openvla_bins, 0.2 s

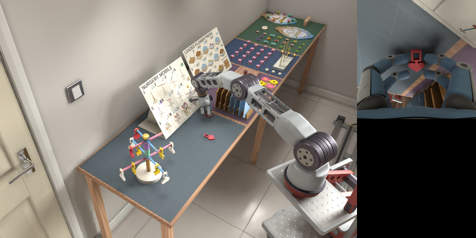R 179 -30 1979, 24 75 61, 7 -64 76, 30, tips 19 -23 131, 18 23 131, -18 22 130, -18 -22 130. Base. Camera 2047, 0 -76 -64

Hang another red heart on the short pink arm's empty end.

129 131 130 128 128 128 60 128 128 128 128 128 128 128 128 128 128 128 128 128 128 128
